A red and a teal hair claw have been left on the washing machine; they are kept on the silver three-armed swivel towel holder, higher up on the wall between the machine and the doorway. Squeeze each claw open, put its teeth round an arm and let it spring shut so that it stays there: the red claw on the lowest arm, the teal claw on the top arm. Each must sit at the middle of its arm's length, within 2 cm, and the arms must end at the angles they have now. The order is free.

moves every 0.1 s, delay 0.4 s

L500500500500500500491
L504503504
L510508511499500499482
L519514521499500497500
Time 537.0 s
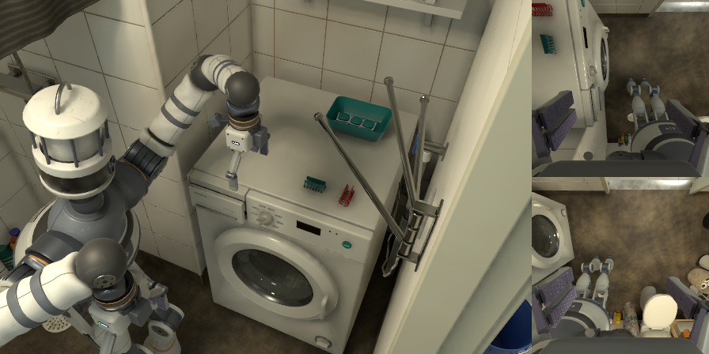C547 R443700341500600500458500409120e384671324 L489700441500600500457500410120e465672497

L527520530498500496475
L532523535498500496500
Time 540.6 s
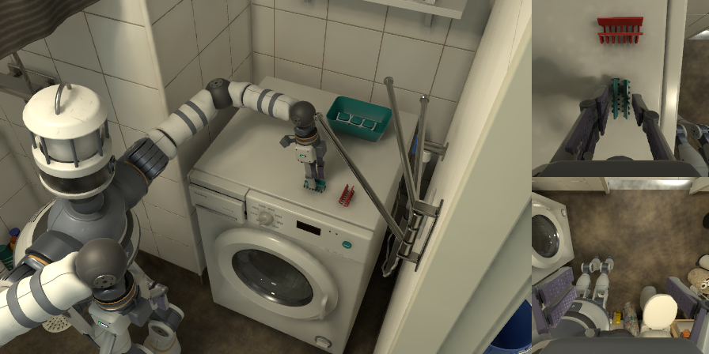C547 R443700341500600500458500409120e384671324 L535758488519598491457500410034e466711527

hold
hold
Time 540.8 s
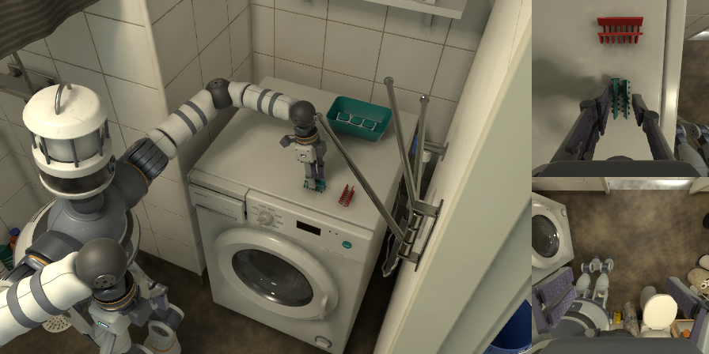C547 R443700341500600500458500409120e384671324 L535758488519598491457500410034e466711528

hold
L499498500501500500494
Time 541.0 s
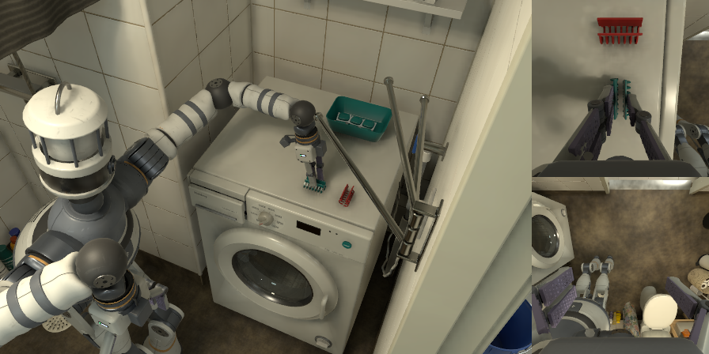C547 R443700341500600500458500409120e384671324 L535758488519598491457499410015e466711528

L497494500
L495488499500500500500
L492482498
L490478498
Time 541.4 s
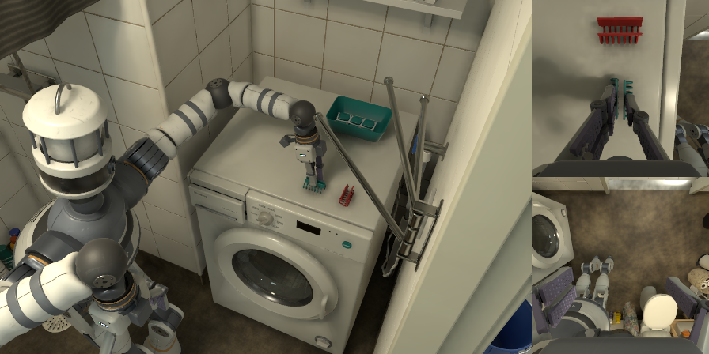C547 R443700341500600500458500409120e384671324 L535758488519598491457500410014e466711528

L490477499
L492482499e499500501
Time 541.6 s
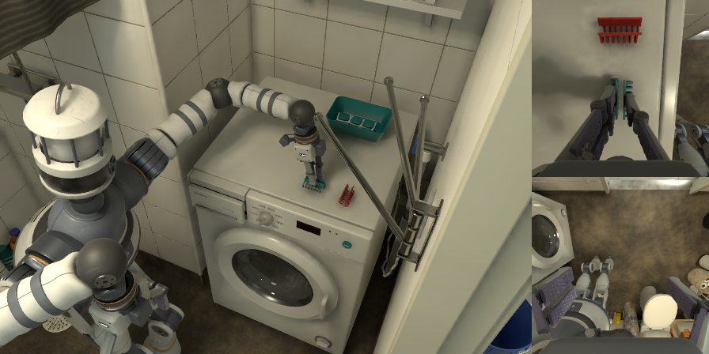C547 R443700341500600500458500409120e384671324 L534756488519598491457500410014e466710528

Le501503500
L499498500
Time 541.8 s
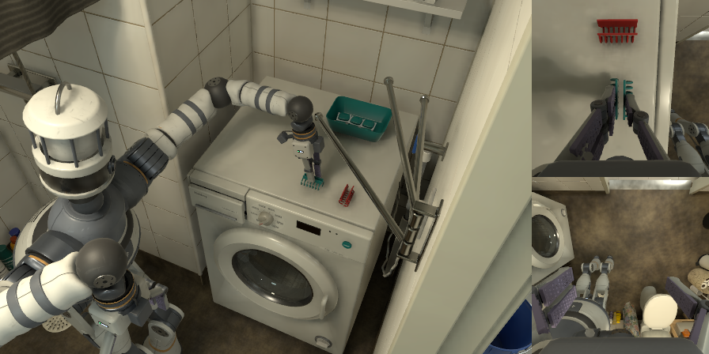C547 R443700341500600500458500409120e384671324 L532753488519598491457500410014e466710528

hold
hold
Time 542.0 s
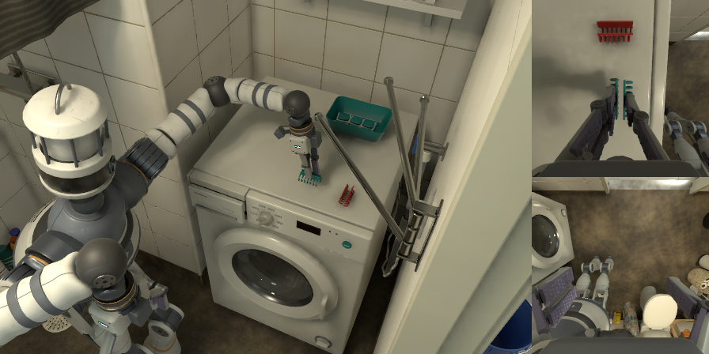C547 R443700341500600500458500409120e384671324 L531748487519598491457500410014e465709529

L497495495502502497500
L494488490504504493500
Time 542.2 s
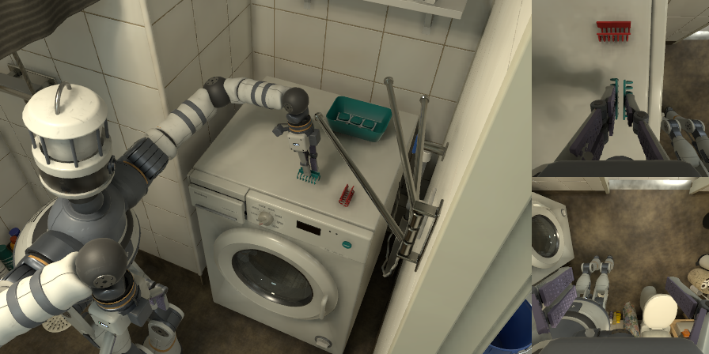C547 R443700341500600500458500409120e384671324 L530747487519598491457500410014e465710529

L489479483507507489500
L487473478508508486500
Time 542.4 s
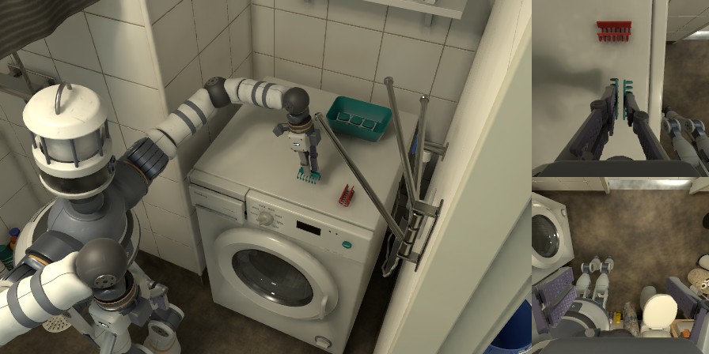C547 R443700341500600500458500409120e384671324 L530747487519598491457500410014e465710529

L485469474509509485500e502494497
L485466472509509485500e506492493
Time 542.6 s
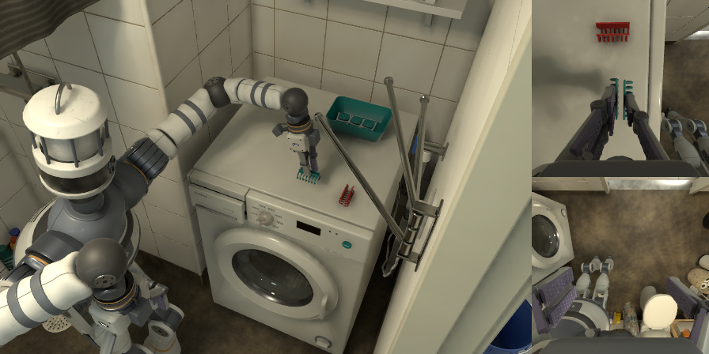C547 R443700341500600500458500409120e384671324 L529746486521597492456502410014e465710529

L484465471510510485500
L484462469510510484500
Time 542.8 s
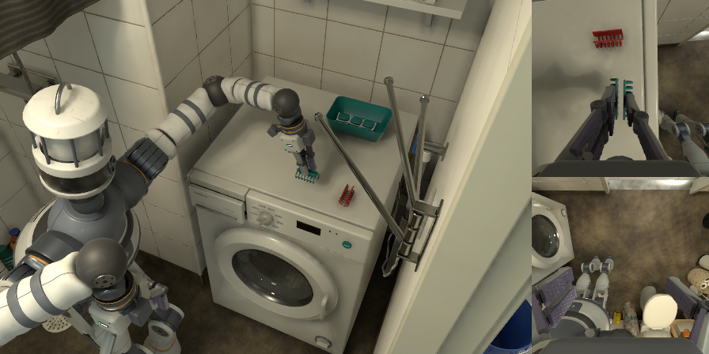C547 R443700341500600500458500409120e384671324 L527741483529596496452511413014e464709529

L483460468510509484500
L483459467509509485500
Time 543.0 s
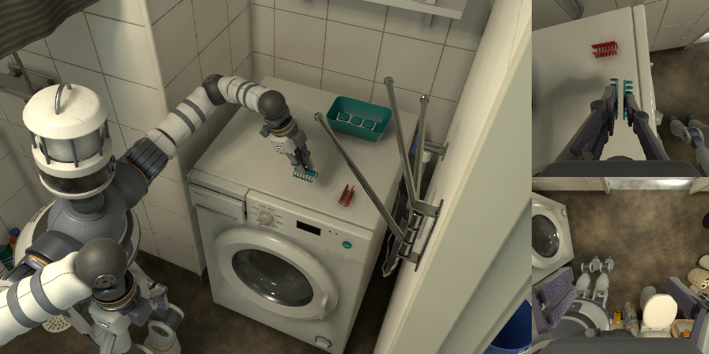C547 R443700341500600500458500409120e384671324 L524735478539592500449522417014e464708529

L482457466509510485500
L482456464509510484500
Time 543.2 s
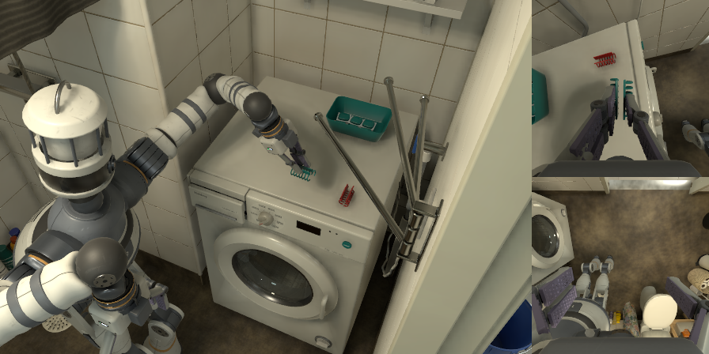C547 R443700341500600500458500409120e384671324 L521728472549587503447533422014e466706527

L482455463510509484500
L484455463510509484500e500467469
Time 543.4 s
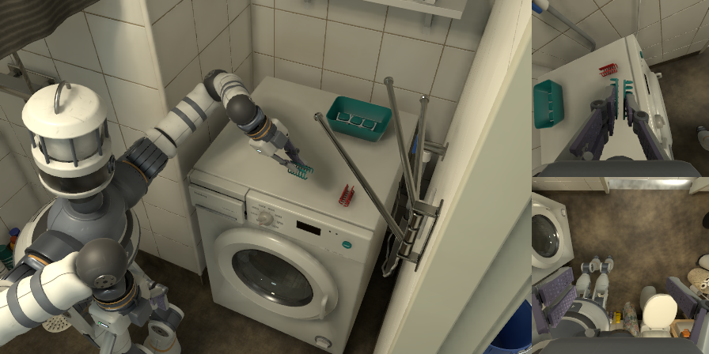C547 R443700341500600500458500409120e384671324 L517720466559581506447544428014e467701524

L488455465510510484500
L492456467509510484500
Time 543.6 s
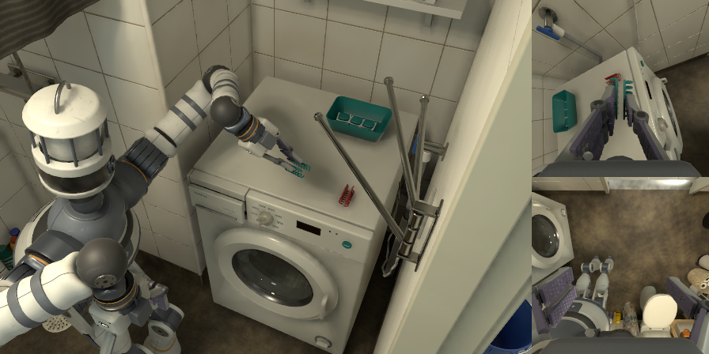C547 R443700341500600500458500409120e384671324 L514711459567574506447554435014e467694520

L497457469509510483500
L500458469509510483500
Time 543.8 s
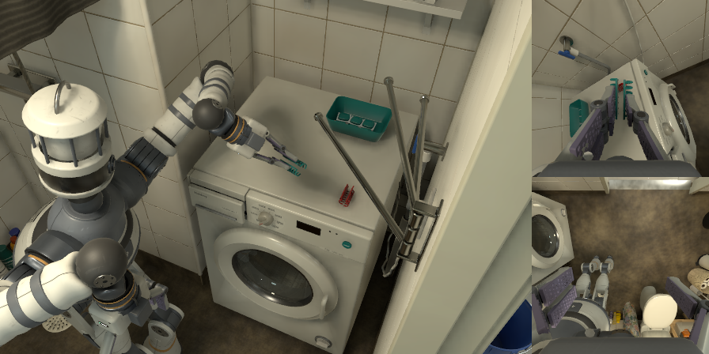C547 R443700341500600500458500409120e384671324 L510702452575565507450564442014e467687514

L502459470509510483500e496485479
L502459469510510483500e502491477
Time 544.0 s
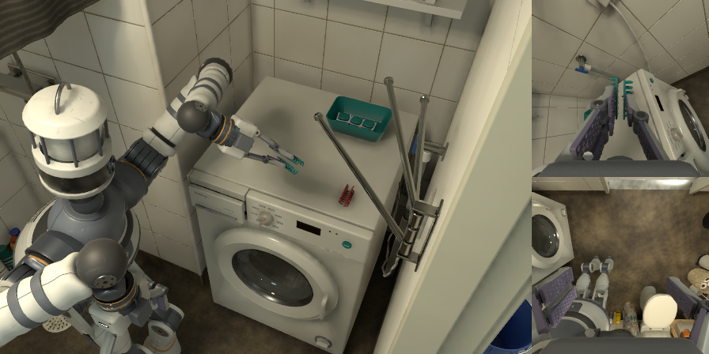C547 R443700341500600500458500409120e384671324 L508694445582557506453573450014e467681508

L501459468510510483500e502492477
L499459467510509483500e499492478
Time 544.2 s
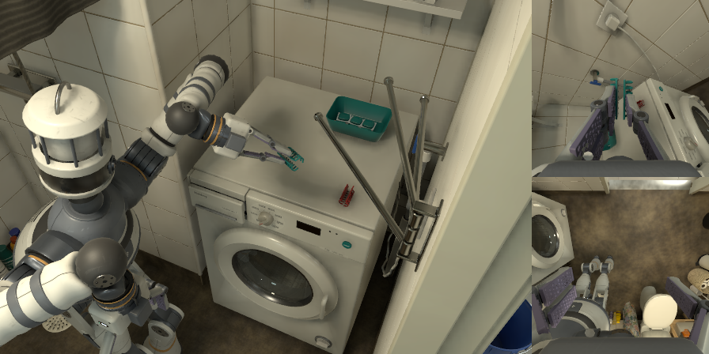C547 R443700341500600500458500409120e384671324 L507685439588547503459581457014e465676503

L496457466509510483500e500493478
L494459465509510483500e501495478
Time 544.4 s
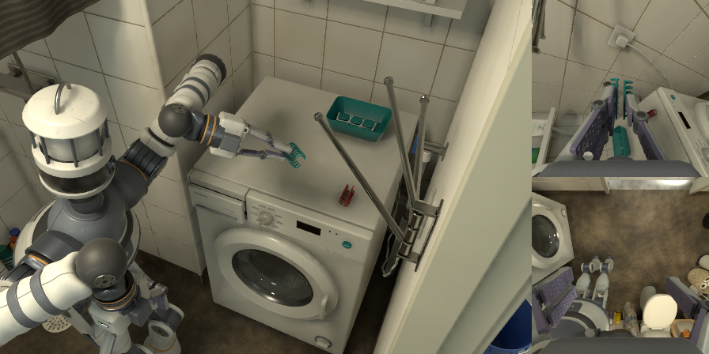C547 R443700341500600500458500409120e384671324 L507677432593537500466587465014e464672499

L493458463509510483500e503497477
L494461462510510483500e502498477
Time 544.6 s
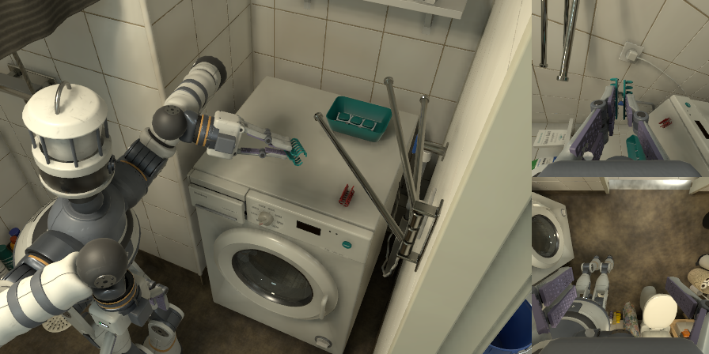C547 R443700341500600500458500409120e384671324 L508669426596526496474593474014e465671494

L499460462509510483500e506502477
L509461464508509484500e506503480
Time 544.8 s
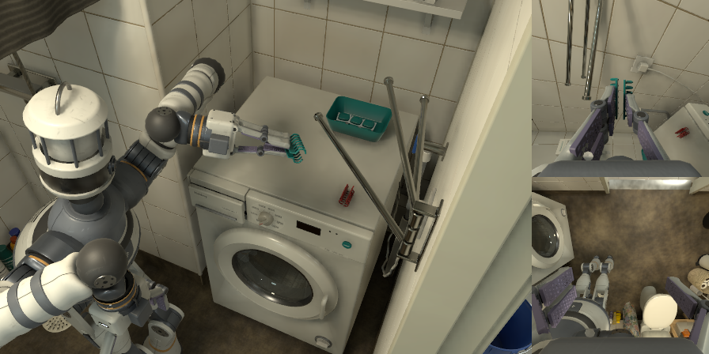C547 R443700341500600500458500409120e384671324 L506661419598516492482597481014e464669489

L529469473506507488500e509506486
L547478483504504492500e511509493
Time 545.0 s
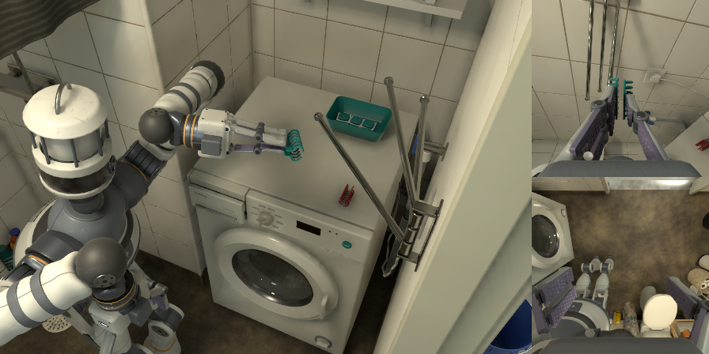C547 R443700341500600500458500409120e384671324 L504651410599504484494599490014e465667482

L559485492e514512494
L559489497e513512492
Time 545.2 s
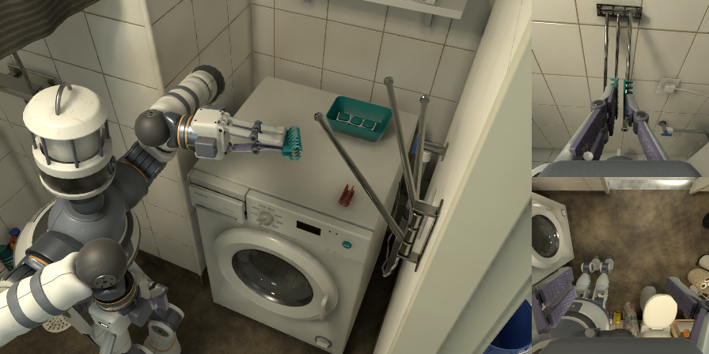C547 R443700341500600500458500409120e384671324 L505645404598497480502600494014e465667479

L550492499500501499500e511511492
L538495500
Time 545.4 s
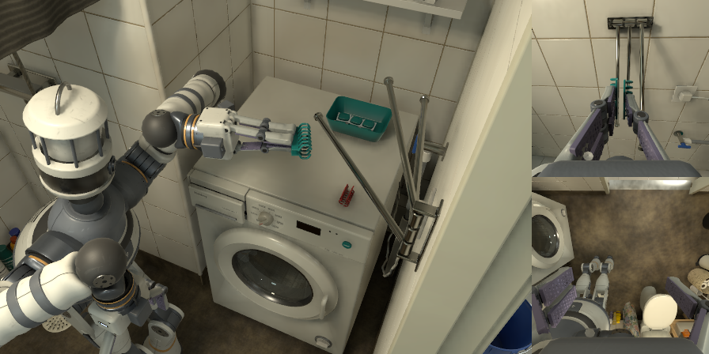C547 R443700341500600500458500409120e384671324 L511639399597491476509600498014e466668475

L522498501
hold
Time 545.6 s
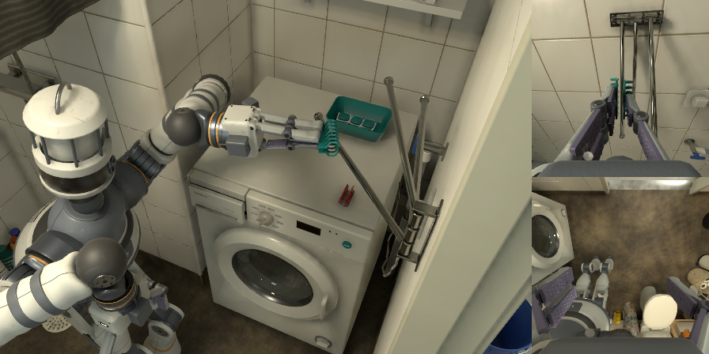C547 R443700341500600500458500409120e384671324 L522636397596490475510599499014e468670473

hold
hold
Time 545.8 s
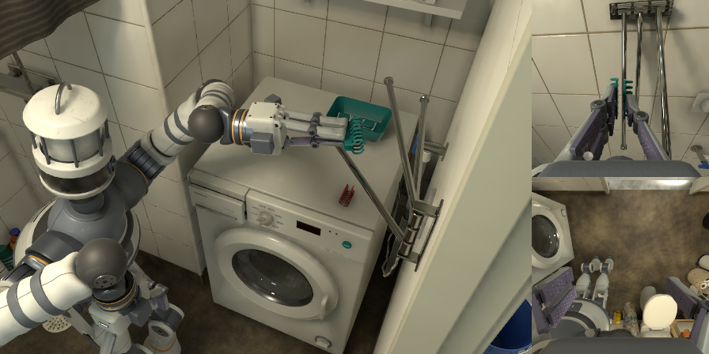C547 R443700341500600500458500409120e384671324 L531634397596489475511599499014e470672471

hold
hold
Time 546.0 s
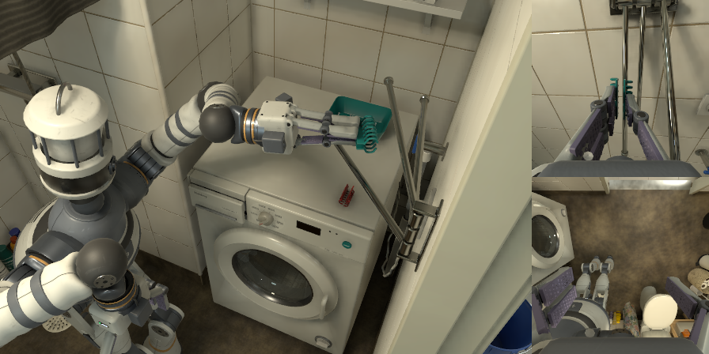C547 R443700341500600500458500409120e384671324 L534634397596489474511599499014e471673470

L507501500
L513501499
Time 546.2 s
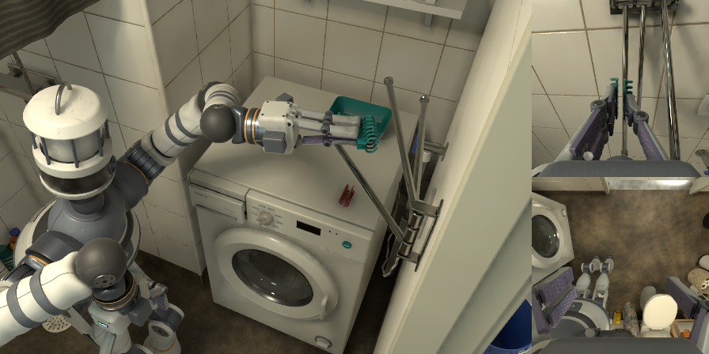C547 R443700341500600500458500409120e384671324 L535634397596489474512599499014e471673471

L516502499
L515502499
L512501500
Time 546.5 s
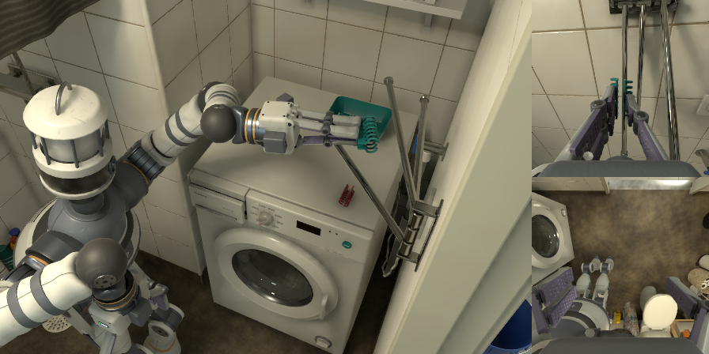C547 R443700341500600500458500409120e384671324 L535634397596489474511599499014e471673471

L509501499
L507500499
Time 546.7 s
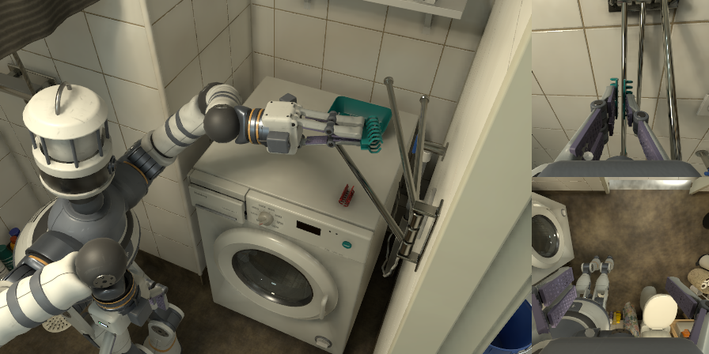C547 R443700341500600500458500409120e384671324 L537634397596489475511599499014e472673470

L505500499
L504499500
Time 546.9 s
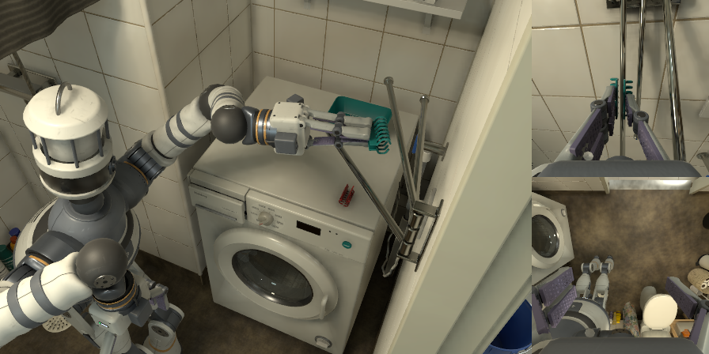C547 R443700341500600500458500409120e384671324 L540634397596489474511599499014e472674469

L503500500
hold
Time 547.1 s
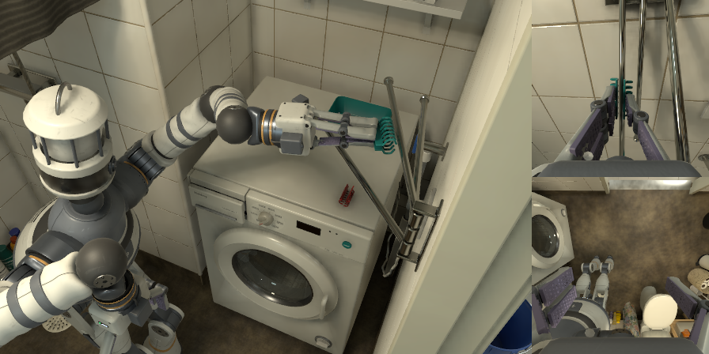C547 R443700341500600500458500409120e384671324 L542635396596489474511599499014e473674468

hold
hold
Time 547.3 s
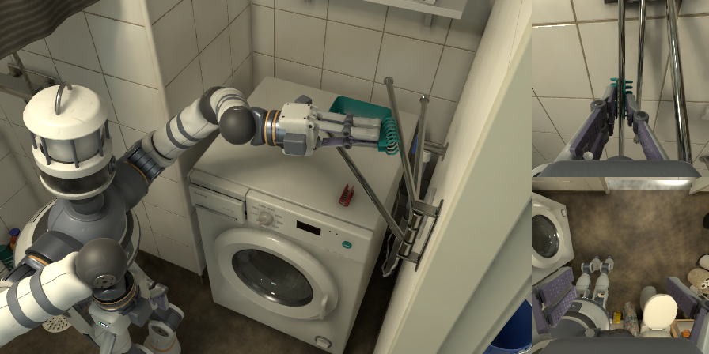C547 R443700341500600500458500409120e384671324 L543635396596489474511599499014e473674468

L500499500499500499500
L501499500
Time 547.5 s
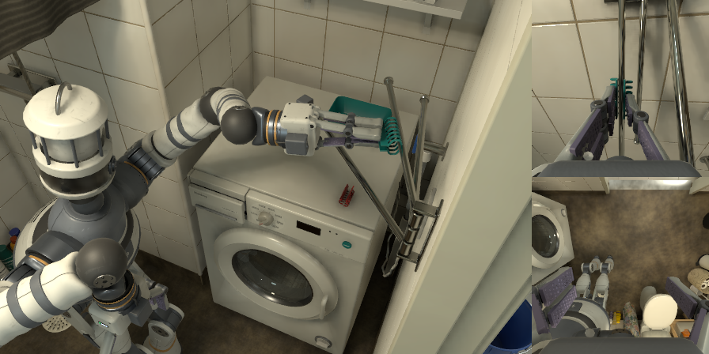C547 R443700341500600500458500409120e384671324 L544635396596489474511599499014e473675468

L502500500
L502500500500499500510
L501500500500499500505
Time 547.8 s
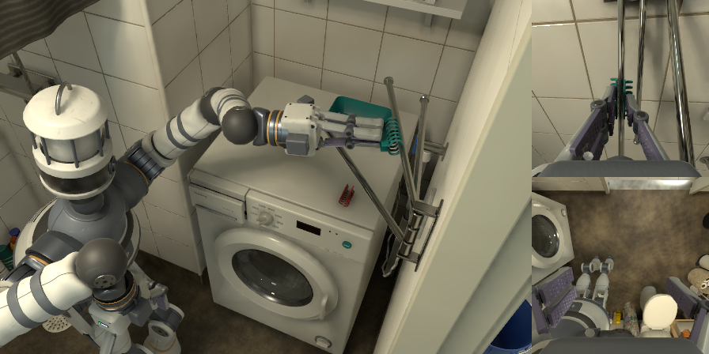C547 R443700341500600500458500409120e384671324 L544635396596489474511599499014e473675468

hold
L500500500
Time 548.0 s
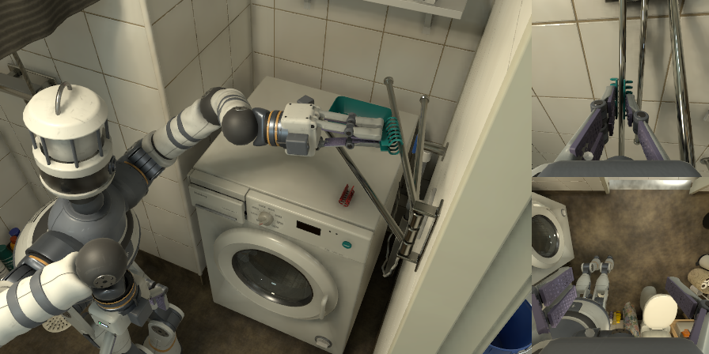C547 R443700341500600500458500409120e384671324 L544635396596488474512599498014e473675468

hold
hold
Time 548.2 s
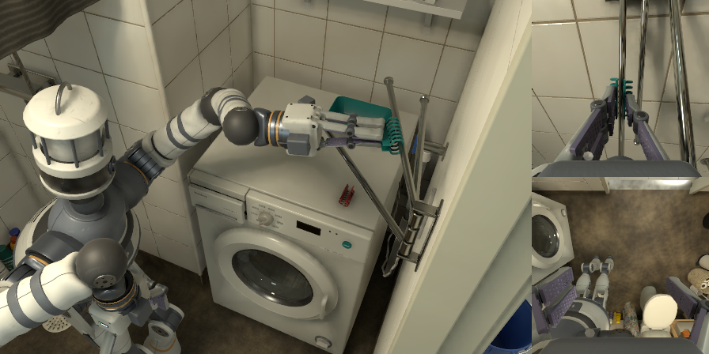C547 R443700341500600500458500409120e384671324 L545635396596488475512599498014e473675467

L500500500500500500506
hold
